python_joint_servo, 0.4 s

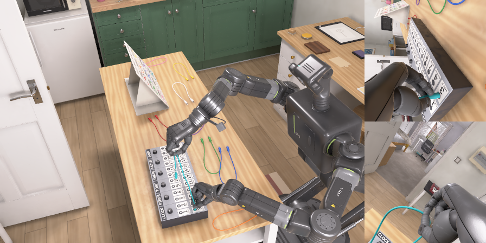R joints 127 2 -90 55 71 -66 49, 689 59 340, 33 6 -94, 93 16 34, 0, tips 18 41 106, 20 49 106, 7 45 63, -10 43 56, -22 42 51. L joints 92 40 -78 89 93 -46 -63, 634 96 86, 61 -7 -79, 9 100 -1, 0, tips 10 -40 124, 24 -53 125, 7 -54 125, -10 -42 56, -22 -42 51. Torso joints 175. Base. Camera 887 928 1213, -20 -75 -63, -95 31 -6
right.servo_j([2.220, 0.034, -1.576, 0.952, 1.244, -1.148, 0.861])
right.gripper.move(0.000)
right.move_thumb(0.018, 0.041, 0.106)
right.move_index(0.020, 0.049, 0.106)
right.move_middle(0.007, 0.045, 0.063)
right.move_ring(-0.010, 0.043, 0.056)
right.move_little(-0.022, 0.042, 0.051)
left.servo_j([1.599, 0.706, -1.356, 1.562, 1.616, -0.801, -1.108])
left.gripper.move(0.000)
left.move_thumb(0.010, -0.040, 0.124)
left.move_index(0.024, -0.053, 0.125)
left.move_middle(0.007, -0.054, 0.125)
left.move_ring(-0.010, -0.042, 0.056)
left.move_little(-0.022, -0.042, 0.051)
torso.move(0.175)
base.move(0.000, 0.000, 0.000)

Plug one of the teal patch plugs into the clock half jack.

right.servo_j([2.222, 0.032, -1.574, 0.948, 1.245, -1.148, 0.857])
right.move_thumb(0.021, 0.061, 0.091)
right.move_index(0.024, 0.032, 0.093)
right.move_ring(-0.011, 0.043, 0.056)
right.move_little(-0.021, 0.041, 0.051)
left.servo_j([1.603, 0.697, -1.357, 1.546, 1.621, -0.820, -1.112])
left.move_thumb(0.016, -0.046, 0.122)
left.move_index(0.023, -0.054, 0.125)
left.move_middle(0.006, -0.054, 0.123)
left.move_ring(-0.010, -0.042, 0.058)
left.move_little(-0.022, -0.042, 0.054)
